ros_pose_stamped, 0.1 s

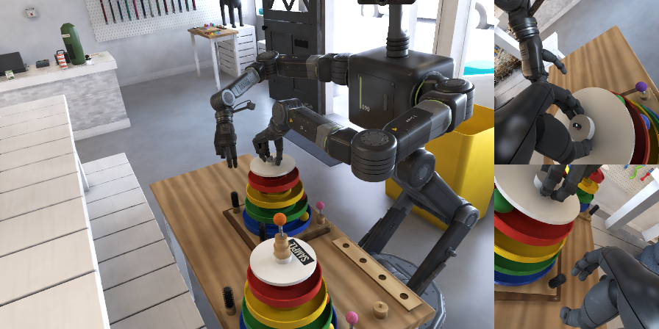R 480 -274 203, 0 0 -100, 40 92 0, 49, tips 15 15 124, 23 79 125, 6 79 125, -10 41 66, -21 39 60. L 401 -114 253, 0 1 -100, -25 97 1, 37, tips 15 -19 125, 24 -71 126, 6 -71 125, -10 -43 56, -22 -42 51. Base. Camera 890 879 845, -33 -81 -48, -90 42 -10
right_pose: {position: {x: 0.4797, y: -0.2736, z: 0.2027}, orientation: {x: 0.205, y: 0.979, z: 0.001, w: 0.001}}
right_gripper: {position: 0.0494}
right_thumb: {thumb_x: 0.0151, thumb_y: 0.0146, thumb_z: 0.1244}
right_index: {index_x: 0.0234, index_y: 0.0787, index_z: 0.1255}
right_middle: {middle_x: 0.0060, middle_y: 0.0792, middle_z: 0.1253}
right_ring: {ring_x: -0.0099, ring_y: 0.0407, ring_z: 0.0660}
right_little: {little_x: -0.0210, little_y: 0.0387, little_z: 0.0595}
left_pose: {position: {x: 0.4014, y: -0.1140, z: 0.2525}, orientation: {x: -0.129, y: 0.992, z: 0.003, w: 0.000}}
left_gripper: {position: 0.0366}
left_thumb: {thumb_x: 0.0152, thumb_y: -0.0194, thumb_z: 0.1246}
left_index: {index_x: 0.0239, index_y: -0.0707, index_z: 0.1255}
left_middle: {middle_x: 0.0060, middle_y: -0.0713, middle_z: 0.1253}
left_ring: {ring_x: -0.0102, ring_y: -0.0429, ring_z: 0.0560}
left_little: {little_x: -0.0219, little_y: -0.0415, little_z: 0.0506}
base: {forward: 0.0000, left: 0.0000, turn_left: 0.000}

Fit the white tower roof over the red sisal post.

right_pose: {position: {x: 0.4799, y: -0.2736, z: 0.2027}, orientation: {x: 0.205, y: 0.979, z: 0.001, w: 0.001}}
right_thumb: {thumb_x: 0.0152, thumb_y: 0.0146, thumb_z: 0.1243}
right_index: {index_x: 0.0234, index_y: 0.0782, index_z: 0.1254}
right_middle: {middle_x: 0.0060, middle_y: 0.0796, middle_z: 0.1252}
right_ring: {ring_x: -0.0101, ring_y: 0.0404, ring_z: 0.0662}
right_little: {little_x: -0.0214, little_y: 0.0387, little_z: 0.0597}
left_pose: {position: {x: 0.4010, y: -0.1128, z: 0.2655}, orientation: {x: -0.136, y: 0.991, z: 0.003, w: 0.002}}
left_gripper: {position: 0.0485}
left_thumb: {thumb_x: 0.0152, thumb_y: -0.0144, thumb_z: 0.1246}
left_index: {index_x: 0.0239, index_y: -0.0784, index_z: 0.1255}
left_middle: {middle_x: 0.0059, middle_y: -0.0780, middle_z: 0.1253}
left_ring: {ring_x: -0.0102, ring_y: -0.0414, ring_z: 0.0600}
left_little: {little_x: -0.0214, little_y: -0.0400, little_z: 0.0536}
base: {forward: -0.0001, left: 0.0001, turn_left: 0.000}
